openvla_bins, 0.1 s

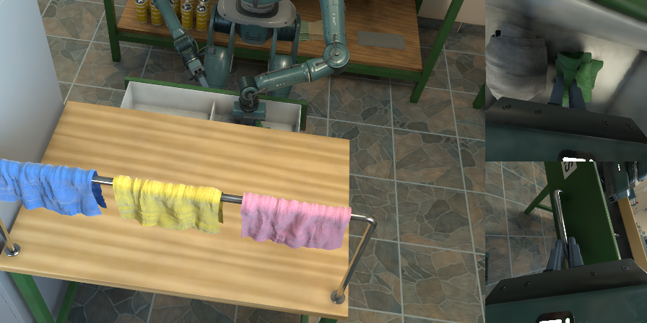R -125 -254 2101, 46 89 -6, -1 -7 -100, 12. L 29 -114 2014, 6 61 79, 99 6 -12, 12. Base. Camera 2210, 7 -61 -79

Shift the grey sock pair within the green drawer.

128 128 128 128 128 128 1 130 126 125 128 125 130 15 128 128 128
